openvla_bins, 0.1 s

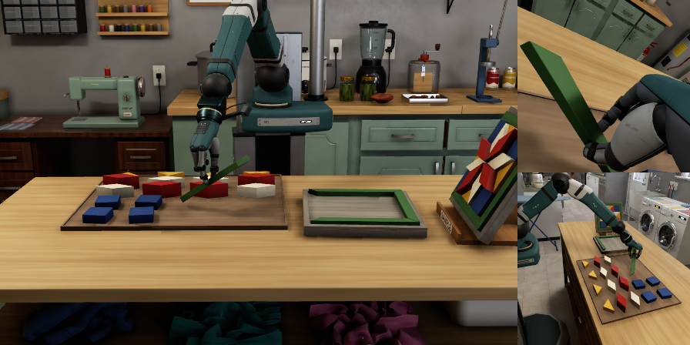R -120 11 1453, 14 97 20, -47 24 -85, 8, tips 15 31 124, 15 64 125, 7 44 64. Base. Camera 506, -1 -96 -27

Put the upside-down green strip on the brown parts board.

128 130 128 128 128 128 0 128 128 128 128 128 128 128 128 128 128 128 128
